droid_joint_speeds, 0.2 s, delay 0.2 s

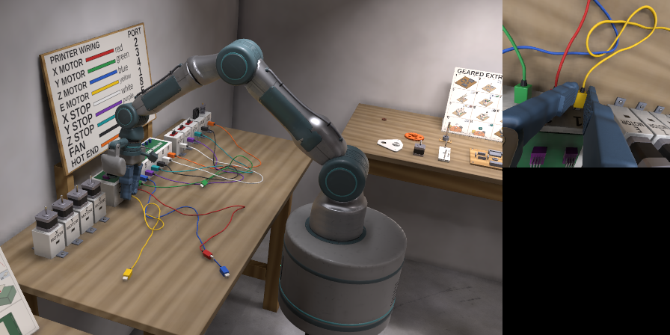R joints -3 44 84 13 51 -5, 664 71 882, 0 17 -99, 0 99 17, 15. Torso joints 143. Base. Camera -115 1342 1701, 26 -86 -43, -94 -33 7

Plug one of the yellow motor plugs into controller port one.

[0.00, 0.05, -0.10, -0.02, 0.03, 0.02, 1.00, 0.000, -0.002, 0.000, 0.00]
